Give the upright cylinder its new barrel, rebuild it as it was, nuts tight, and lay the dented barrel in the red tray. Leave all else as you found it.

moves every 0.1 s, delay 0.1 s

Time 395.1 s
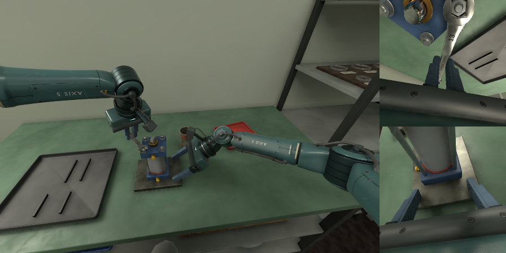C537 R484622350421560489485499599085e587574313 L451590359478594526421498438013e407526299

L506501508501503498500
L505501507
hold
L506501507501503498500
L508501509501507498500
L512501511501512498500
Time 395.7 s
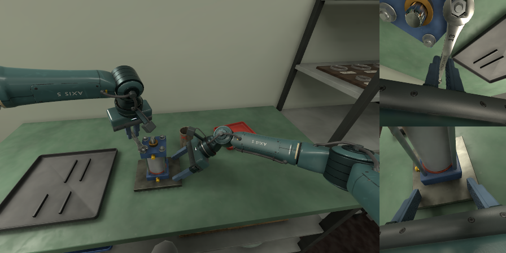C537 R484622350421560489485499599085e587574313 L452590360480594527417498445013e407526299

L514501511501514498500
L514501511501513498500
L511501509501510498500
hold
hold
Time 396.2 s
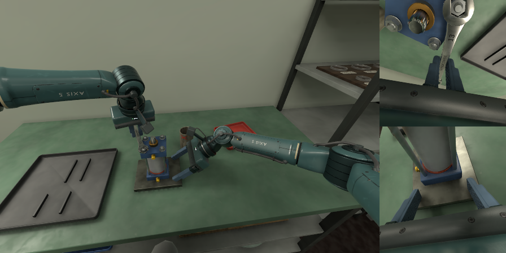C537 R484622350421560489485499599085e587574313 L455590362485594530409498458013e407527300

L503501505501498499500
L498501503501493499500
L494501502501491499500
L491500503500490499500
L489497507
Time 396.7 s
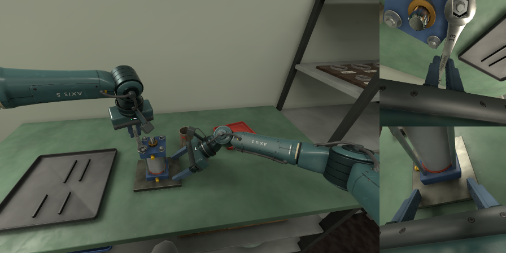C537 R484622350421560489485499599085e587574313 L453590361483594530413500451013e406526299

L489493511
L492484511500498500500
L496478511500497500500
L503481514500493500500
L508490519499489500500
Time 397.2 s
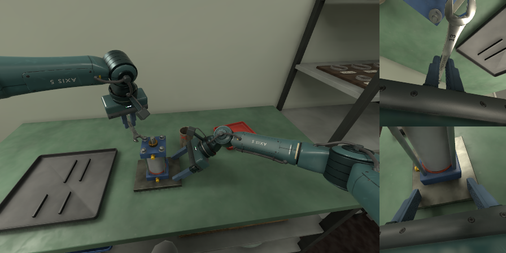C537 R484622350421560489485499599085e587574313 L450582365481594529416500446013e406524298

L513498523499485500500
L514504524500485500500
L513514519500490500500
L509523513500497500500
L506525508500502500500
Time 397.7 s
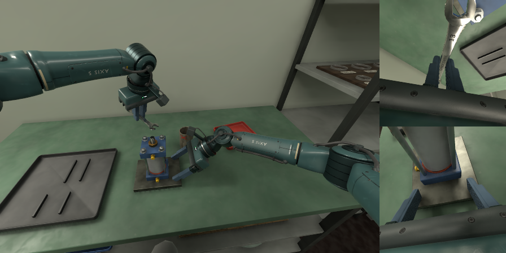C537 R484622350421560489485499599085e587574313 L456583374476594524429500429013e420525305

L504522505500503500500
L502513503
L501506502500501500500
hold
L500502503
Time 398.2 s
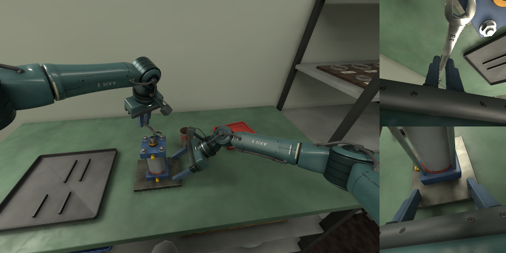C537 R484622350421560489485499599085e587574313 L457590375476594525427500431012e422530306

hold
L500502502
L501502501
L501502501
L501502501
L500502500
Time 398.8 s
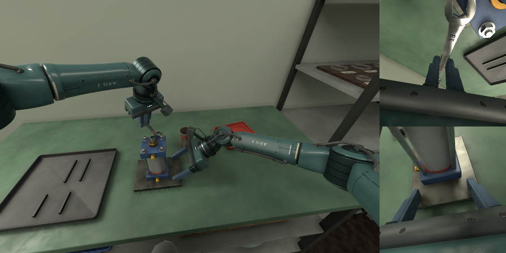C537 R484622350421560489485499599085e587574313 L458590375476594525427500431012e422529306

L498502499499498500500
L496502497499494500500
L495502495500490500500
L495502493500488500500
L495502493499489500500e499496499
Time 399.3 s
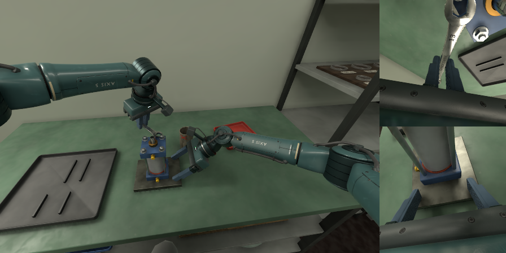C537 R484622350421560489485499599085e587574313 L457589372474594523435500424012e421529306

L497502495499491500500e501495499
L499502497499493500500
L501502499
L502502502
L502502503
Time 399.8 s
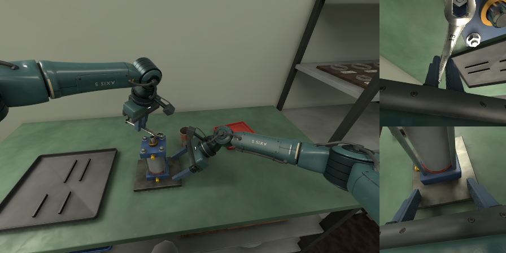C537 R484622350421560489485499599085e587574313 L456589369471594518445500416012e421527305

hold
hold
L502503503
L505504503500501500500
L506503503
L505502504500503500500
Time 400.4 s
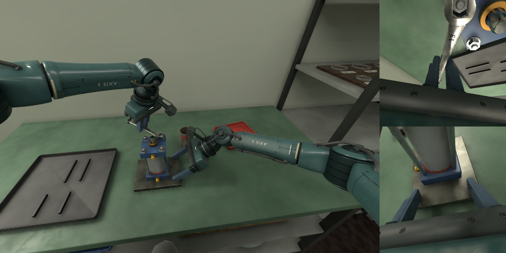C537 R484622350421560489485499599085e587574313 L458590369472594519444500417012e422527306

L505502508500509500500
L508502512500515499500
L510503514499518499500
L512502514500520499500
L513502514500520500500
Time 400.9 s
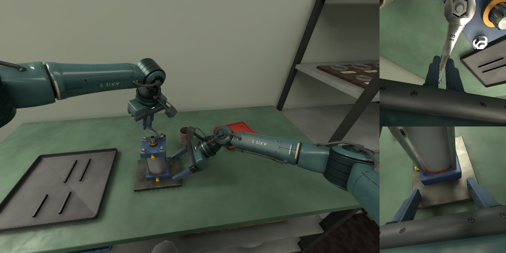C537 R484622350421560489485499599085e587574313 L461590373476594524427499431012e423528306

L514502513500520500500
L515502512500520499500
L516502511500520499500
L517502510500521499500
L517502509500521499500
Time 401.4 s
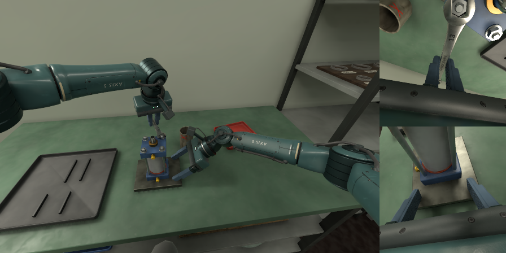C537 R484622350421560489485499599085e587574313 L467590377485594531409499459013e425530307

L518502508500521499500
L519502507500522499500
L520502506500522498500
L520502505499522498500
L521502503499522498500
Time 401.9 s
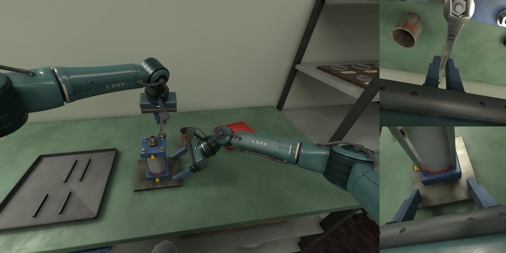C537 R484622350421560489485499599085e587574313 L474590379496594534400499492013e425531307

L521502502499522499500
L522502501499522498500
L522502499499522498500
L522502498499523498500
L521502497499522498500
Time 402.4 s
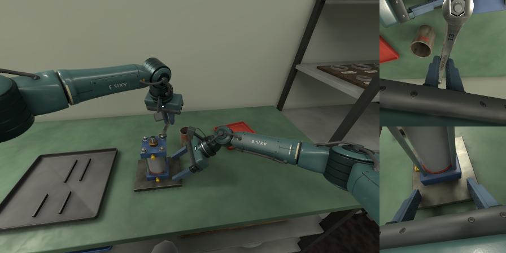C537 R484622350421560489485499599085e587574313 L482590379508594533403499526013e426533308

L517502497499515498500
L512502499
L510502500500505498500
L509502500
hold
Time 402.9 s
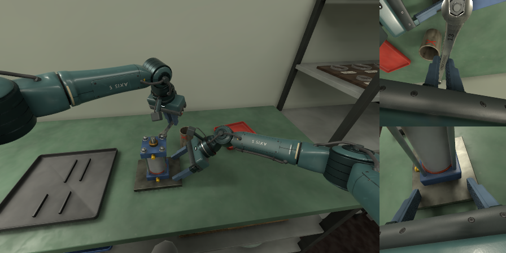C537 R484622350421560489485499599085e587574313 L484590378512594532408499539013e426535308

L508502500499503499500
L504502502499498499500
L500502505500493498500
L497501510500492499500
L497499514499493499500
L499492514
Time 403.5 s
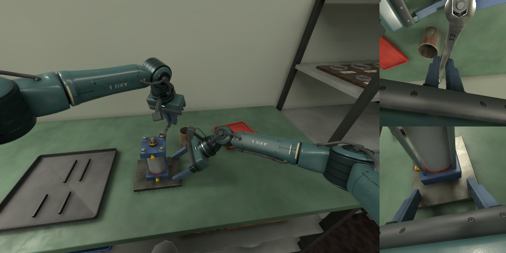C537 R484622350421560489485499599085e587574313 L483589380511594533406499533013e427534308

L498484513500497499500
L489479508500493500500
R505529496 L476480502500487501500
R504524496 L457488492500478501500
R504518496e500494502 L440496483500469501500
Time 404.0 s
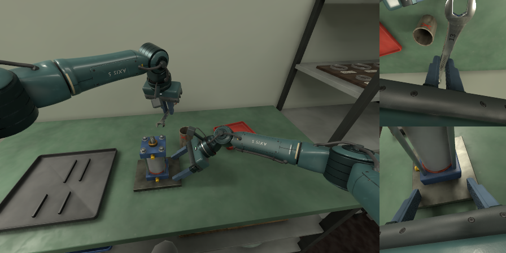C537 R484622350421560489485499599085e587574313 L479581383507594534402500521012e427530307

R504510496 L432501476499465501500
R504503497 L432500472499464501500e456485477
R504496498 L432499467499463501500e458486474
R503488500 L434499463500463501500
R504482501 L437499460499464501500
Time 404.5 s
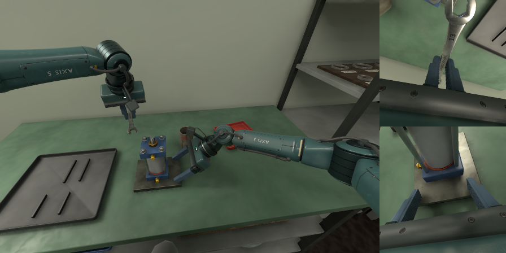C537 R486622348423563488484499599085e588570312 L449579371488594532405499467012e404523296

R506480501 L439499457499464501500
R512474502 L440500454499463501500
R517467504 L442502451499463501500
R522465510500503501500 L446507449499464501500e469504464
R524467520500508501500 L449514448499463501500e471507463
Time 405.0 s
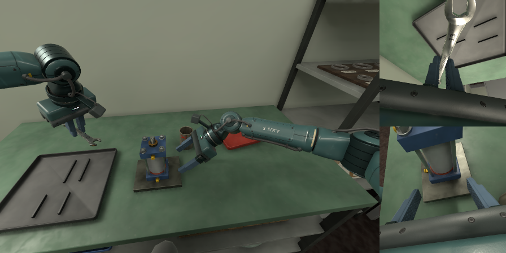C537 R491609349424564488485500599085e593563312 L414579346470594515451498413012e385522279

R519477536499516502500 L456526450499465501500e475513466
R511488550500522503500 L462539454499469501500
R507497558500526503500 L472553464499476500500
R505499555500525503500 L483561477499484500500
R504501543501520503500 L493563488499492500500
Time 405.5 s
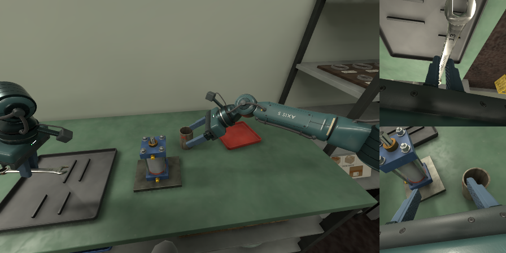C537 R499598369422561512515500599085e597558311 L393595322466594495506497400012e373530262

R503501530501514502500 L498559496e502517510
R501501514501507501500 L500545499e504511511
R500500505 L500531500
L501520500
L501513500
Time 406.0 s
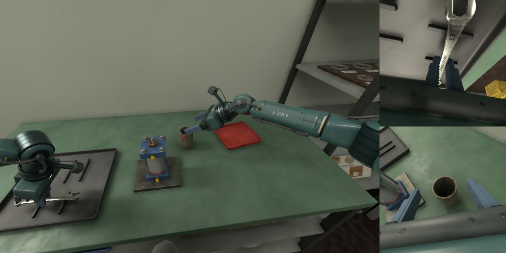C537 R500598382424558529536500593085e594558313 L391622319466594491514496401012e373538266

L500508500
hold
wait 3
L500500500500500500500
hold
hold
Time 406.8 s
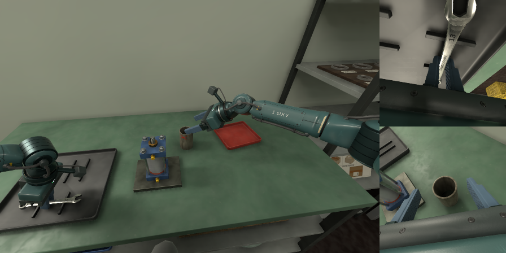C537 R500598382424558529536500593085e594558313 L391625319467594492513496401012e373540267

hold
R498508501 L500500500500500500538
R495518502
R491530503
R489537504500501500500 L500499500
R489536504 L500493500
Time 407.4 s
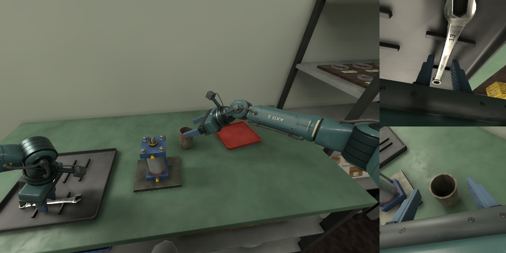C537 R499603383424558529535500594085e591561314 L391625319467594492513496401031e373540267

R489529504 L500483500
R490522503 L500468500500499501500
R491517503 L502456499
R495510502 L505445497
L508439494
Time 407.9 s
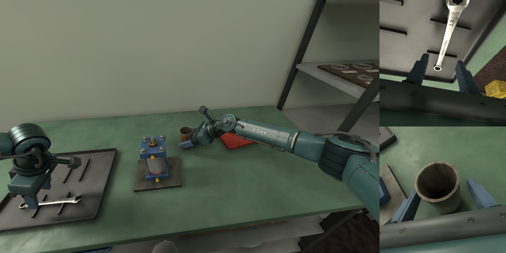C537 R492619385424558529536500593085e583570315 L391613319466594492514496401050e372536263

L512438491e499479489
L514440489e502478493
L515445489
L513451490
L510464493
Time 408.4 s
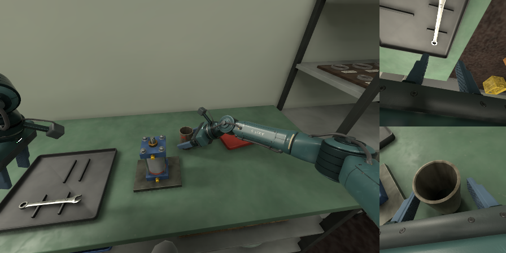C537 R492620385424558529536500593085e583570315 L397584314467594492514497401050e372526258

L507477496
L503489498
hold
L500500500
hold
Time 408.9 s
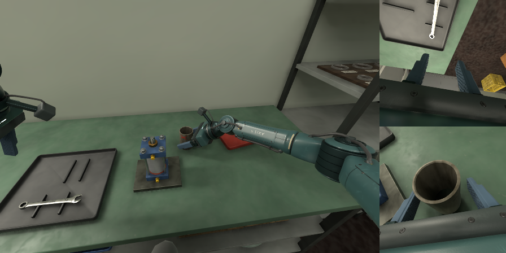C537 R492620385424558529536500593085e583570315 L400570311467594492514496401050e373523258

hold
hold
L500500499
L500499498
L500499498
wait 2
